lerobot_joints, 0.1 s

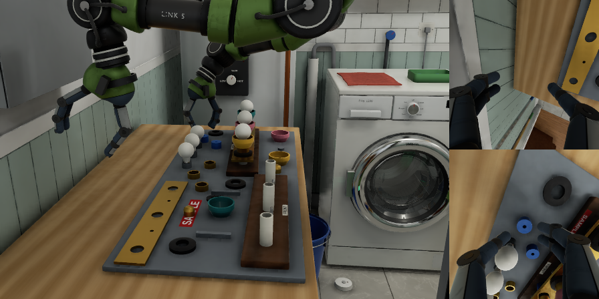R joints 25 27 49 39 -58 108, 624 -406 71, 0 1 -100, -86 -52 0, 44, tips 0 -31 145, 12 30 147, -12 30 147. L joints 0 37 60 0 -108 0, 727 220 224, 48 0 -88, -88 0 -48, 79, tips 0 48 145, 12 -47 147, -12 -47 147. Torso joints 749. Base. Camera 373 971 470, 12 -94 -33, -99 -13 -1
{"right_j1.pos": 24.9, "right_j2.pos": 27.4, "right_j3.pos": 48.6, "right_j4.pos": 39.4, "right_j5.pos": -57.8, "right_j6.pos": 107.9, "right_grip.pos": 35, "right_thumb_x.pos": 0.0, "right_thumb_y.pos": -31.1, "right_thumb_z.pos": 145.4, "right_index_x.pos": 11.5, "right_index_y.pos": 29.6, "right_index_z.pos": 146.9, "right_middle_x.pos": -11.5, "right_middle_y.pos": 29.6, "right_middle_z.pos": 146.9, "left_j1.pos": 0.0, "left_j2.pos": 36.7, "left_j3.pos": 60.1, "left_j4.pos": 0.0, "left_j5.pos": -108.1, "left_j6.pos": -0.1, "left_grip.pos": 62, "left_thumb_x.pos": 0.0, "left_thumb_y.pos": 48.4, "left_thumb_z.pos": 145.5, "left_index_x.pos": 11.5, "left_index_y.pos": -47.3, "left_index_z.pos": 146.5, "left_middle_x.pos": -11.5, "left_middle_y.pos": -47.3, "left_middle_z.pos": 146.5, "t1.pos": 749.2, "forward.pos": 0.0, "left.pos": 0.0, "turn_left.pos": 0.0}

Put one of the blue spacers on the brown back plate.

{"right_j1.pos": 25.0, "right_j2.pos": 27.8, "right_j3.pos": 47.0, "right_j4.pos": 40.0, "right_j5.pos": -56.7, "right_j6.pos": 106.7, "right_grip.pos": 35, "right_thumb_x.pos": 0.0, "right_thumb_y.pos": -31.0, "right_thumb_z.pos": 144.9, "right_index_x.pos": 11.5, "right_index_y.pos": 30.0, "right_index_z.pos": 147.4, "right_middle_x.pos": -11.5, "right_middle_y.pos": 29.9, "right_middle_z.pos": 147.4, "left_j1.pos": 0.0, "left_j2.pos": 36.7, "left_j3.pos": 60.2, "left_j4.pos": 0.0, "left_j5.pos": -108.1, "left_j6.pos": -0.1, "left_grip.pos": 55, "left_thumb_x.pos": 0.0, "left_thumb_y.pos": 43.4, "left_thumb_z.pos": 145.5, "left_index_x.pos": 11.5, "left_index_y.pos": -42.3, "left_index_z.pos": 146.5, "left_middle_x.pos": -11.5, "left_middle_y.pos": -42.3, "left_middle_z.pos": 146.5, "t1.pos": 749.2, "forward.pos": -0.1, "left.pos": -0.1, "turn_left.pos": 0.0}
